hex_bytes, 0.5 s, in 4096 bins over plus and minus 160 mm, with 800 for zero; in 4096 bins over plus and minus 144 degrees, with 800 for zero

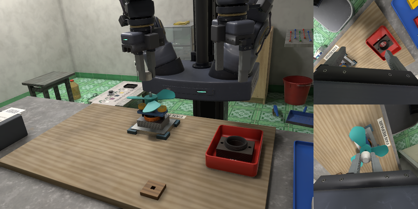R -45 201 679, 0 100 0, 73 0 68, 24. L 166 188 606, 0 100 0, 27 0 -96, 100. Base. Camera 386, -4 40 92, 100 9 0

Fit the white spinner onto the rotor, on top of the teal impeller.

7858008058017FA7F7E19800800800800800800168800800800
